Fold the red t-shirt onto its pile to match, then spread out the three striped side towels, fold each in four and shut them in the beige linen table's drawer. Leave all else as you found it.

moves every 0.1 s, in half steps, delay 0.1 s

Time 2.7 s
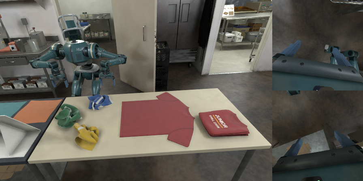C532 R318677554501600500599499487110e254630592 L425683565500600499401500512110e458644631

hold
R500496500 L500496500
R500488500e500488500 L500488500e500488500
R500476500e500476500 L500476500e500474500
R500464500e500464500 L500464500e500462500
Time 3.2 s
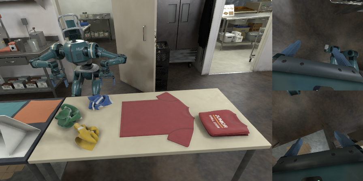C532 R318674554501600500599499487110e254627592 L425680565500600499401500512110e458642631

R500456500e500458500 L500456500e500458500
R500446500e500450500 L500446500e499456497
R500448500e500452500 L500448500e499458497
R500456500e500458500 L500456500e500460500
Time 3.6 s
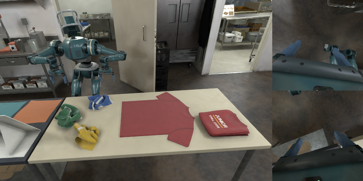C532 R318662554501600500599499487110e254617592 L425668565500600499401500512110e458632631

R500460500e500460500 L500460500e500458500
R500462500e500460500 L500462500e500458500
R500460500e500458500 L500460500e500458500
R500460500e500458500 L500458500e500458500
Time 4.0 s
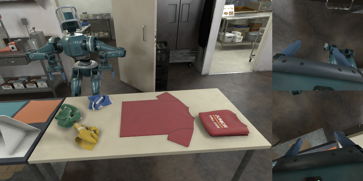C532 R318654554501600501599499487110e254608592 L425661565500600499401500512110e458624631

R500458500e500458500 L500458500e500458500
R500458500e500458500 L500458500e500458500
R500458500e500458500 L500458500e500458500
R500460500e500460500 L500460500e500458500
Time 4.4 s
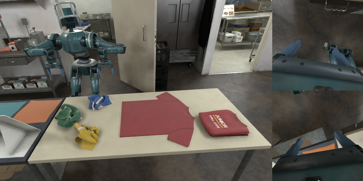C532 R318644554501600501599499487110e254599592 L425650565500600499401500512110e458614631

R500460500e500460500 L500460500e500460500
R500462500e500460500 L500462500e500460500
R500460500e500460500 L500460500e500460500
R500460500e500460500 L500460500e500460500
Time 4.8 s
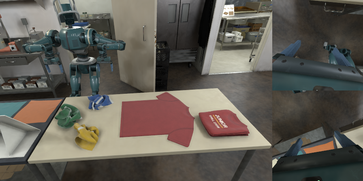C532 R318637554501600501599499487110e254591592 L425643565500600499401500512110e458606631

R500466500e500464500 L500466500e501460503
R500478500e500472500 L500478500e501466503
hold
hold
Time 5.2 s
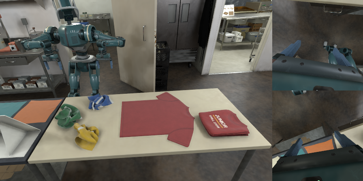C532 R318632554501600501599499487110e254585592 L425638565500600499401500512110e458599631

hold
hold
hold
R500498500
R502498501501500498500
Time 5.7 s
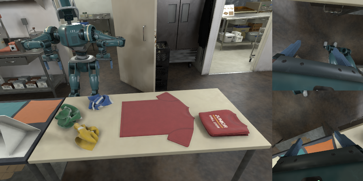C532 R318632554501600501599499487110e254585592 L425638565500600499401500512110e458599631

R505500503502500496500
R511502508505502491500
R518502514506502485500e489508503
R525502518509502478500e484506505
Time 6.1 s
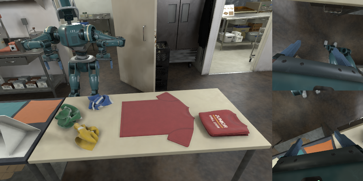C532 R321632555507600503599493486110e253586593 L425638565500600499401500512110e458599631

R531500523512504473500e481508506
R536496526516506470500e480514508
R541490529519508465500e480516508
R545482531520510458500e474522511
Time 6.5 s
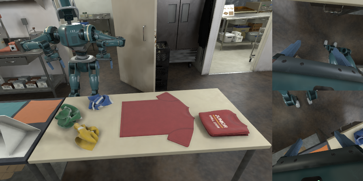C532 R327631560526596512595476481110e249589594 L425638565500600499401500512110e458599631

R546472533523512453500e471522512
R548460533526516451500e470522514
R546448529530520448500e468528517
R541434522534524445500e467528519
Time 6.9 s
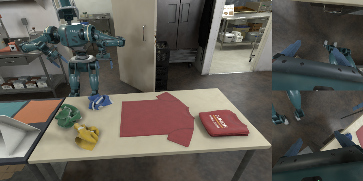C532 R337624567559578523580450465110e243594597 L425638565500600499401500512110e458599631

R534420513537526443500e463528523
R525410504541530440500e462528525
R511402492544534439500e460530529
R493396478548536439500e458528532
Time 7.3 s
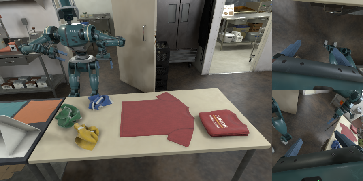C532 R343607569589539523544438435110e235599602 L425638565500600499401500512110e458599631

R476396465553538442500e459528535
R457400448558540442500e460530537
R439410436561542444500e457528543
R421426426565544446500e459526544
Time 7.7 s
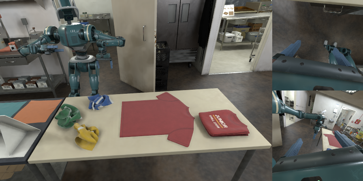C532 R335583558599487496492467406110e226605610 L425638565500600499401500512110e458599631

R408444422570544449500e459524546
R397466420574542451500e460522549
R393486425575538452500e463516548
R392506436578534455500
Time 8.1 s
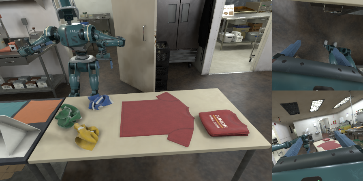C532 R313575541582468453461528412110e217608620 L425638565500600499401500512110e458599631

R395526446578530460500
R403546462581528464500
R412564478582524464500e470504548
R419580495585522468500e474506549
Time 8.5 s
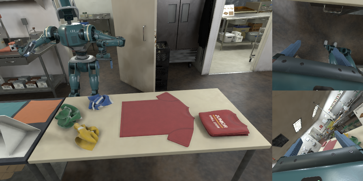C532 R294582533564482425461576448110e210609630 L425638565500600499401500512110e458599631

R423596509586522475500e474502549
R423602522584526483500e476496546
R421604528578528489500e481496540
R419598536573528496500e487498534
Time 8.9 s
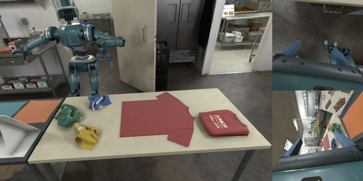C532 R277603536549523416472596510110e205609640 L425638565500600499401500512110e458599631

R420590544566528499500e488498532
R422582554563530502500e487494529
R424574562560530502500e488492527
R429564569556528505500e488492527
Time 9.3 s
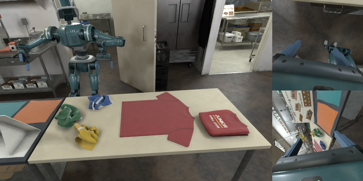C532 R258623549531565431483575563110e202608647 L425638565500600499401500512110e458599631

R436554574554526506500e492496523
R440544579549524506500e493494521
R444536579546522507500e493494521
R450528577543520509500e493492517
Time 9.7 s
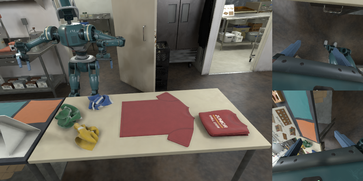C532 R246633566518588455494546588110e200607653 L425638565500600499401500512110e458599631

R454520573540518510500e494494515
R458512571536516508500e495494513
R464506564532516508500e496492512
R468504560529514509500e497494510
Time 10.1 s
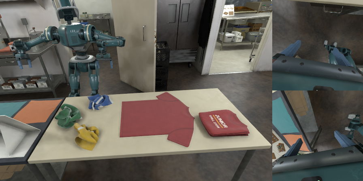C532 R237636581508597479504521598110e199605656 L425638565500600499401500512110e458599631

R473502551526510507500e498496508
R477500544521508507500e496494507
R480498537517508507500e497494505
R486496531513506505500e500500504
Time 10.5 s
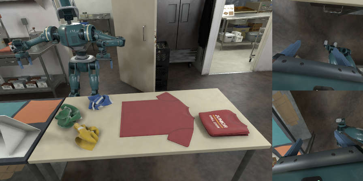C532 R232636591502600493509507599110e198603658 L425638565500600499401500512110e458599631

R489496521510504503500
R493498512508502502500
R497500505
hold
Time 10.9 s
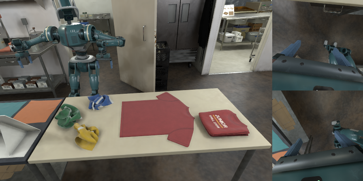C532 R230635595500600500512500599110e198603659 L425638565500600499401500512110e458599631

hold
R500500500
hold
B501502500
B501504501
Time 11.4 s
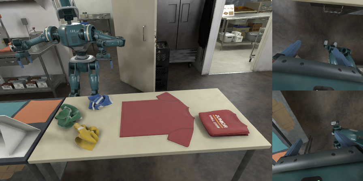C532 R230635594500600500512500599110e198603659 L425638565500600499401500512110e458599631

B502506501
B502508501
B503510501
B504512502
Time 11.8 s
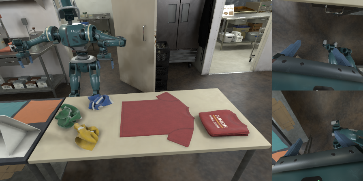C532 R234635593500600500512500599110e201603657 L429638564500600499401500512110e462599630

B504514502
B505516502
B505517502
B506519502
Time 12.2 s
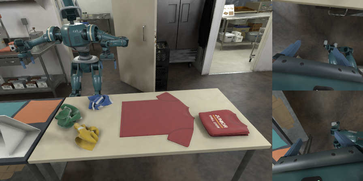C532 R241635590500600500511500599110e208603653 L436638562500600499401500511110e468599628

B506521503
B507523503
B507524503
B508526503
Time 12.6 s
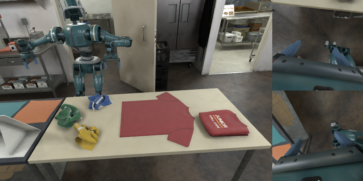C532 R252635584500600500510500599110e217603648 L447638558500600499401500511110e478599625

B508527504
B509529504
B509530504
B510531504
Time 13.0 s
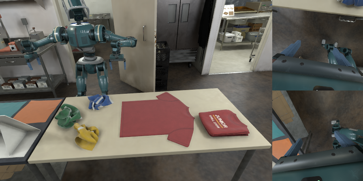C532 R265635578500600500509500600110e229603642 L461638554500600499400500509110e490599621

B510533504
B510534504
B510535505
B511536505
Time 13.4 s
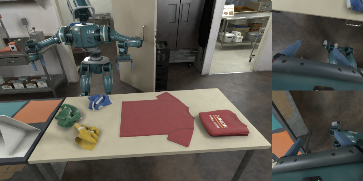C532 R280635571500600500507500600110e243603634 L476638550500600499400500508110e505599618

B511537505
B512538505
B512539505
B512539505
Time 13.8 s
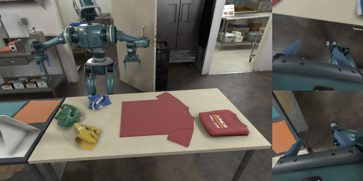C532 R295635564500600500506500600110e260603626 L492638545500600499400500507110e521599613

B512540505
B512540505
B512541506
B512541506
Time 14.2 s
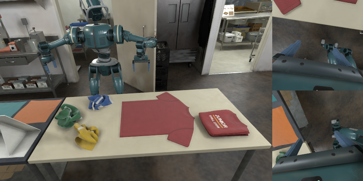C532 R316635555500600500504500600110e277603618 L513638540500600499400500505110e538599609

B512541505
B512541505
B513542506
B513542506
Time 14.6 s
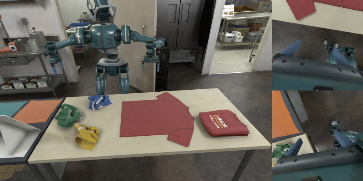C532 R335635547500600500503500600110e295603609 L532638536500600499400500503110e557599605

B513541505
B512540505
L500498500 B512540505
B512540505
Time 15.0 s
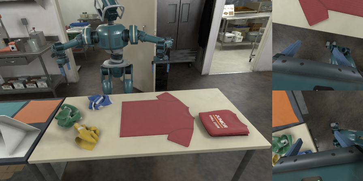C532 R352635541500600500501500600110e313603601 L548638532500600499400500502110e574599601

B512540505
B511539505
B511538505
B511537505
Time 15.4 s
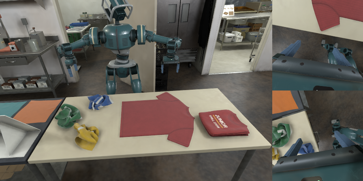C532 R370635535500600500500500600110e330603594 L567638528500600499400500500110e592599598

B511536505
B511535505
B511534505
B510533504
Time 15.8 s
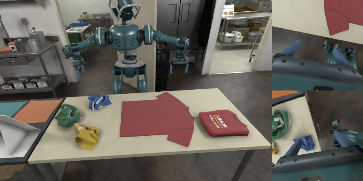C532 R388635528500600500498500600110e346603587 L585638525500600499400500499110e607599595

B509532504
B509531504
B509529504
B509528504
